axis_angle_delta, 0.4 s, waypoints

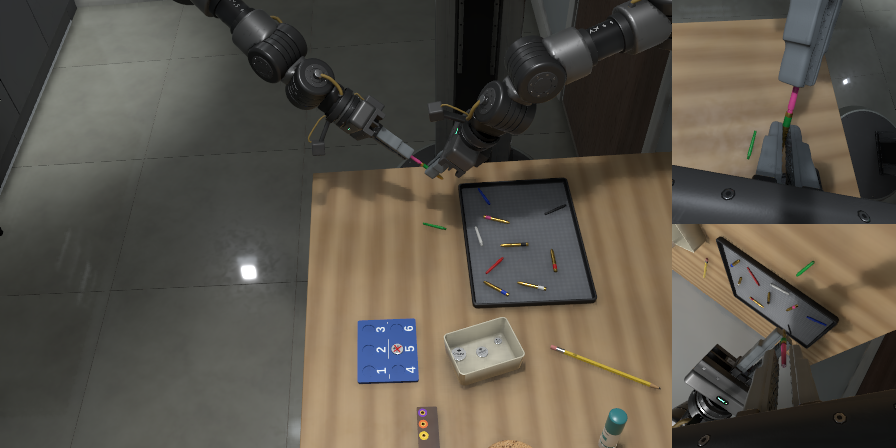R 535 -88 149, 14 81 -57, -60 -39 -69, 13. L 545 -33 121, -10 -56 -82, -98 17 0, 6. Camera 1509 87 1106, -62 -21 -75, -20 97 -10

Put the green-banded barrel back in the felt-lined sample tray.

right position: 0.0 0.0 0.0; rotation: 0.14 0.81 -0.57 51.0
left gripper: 0.0
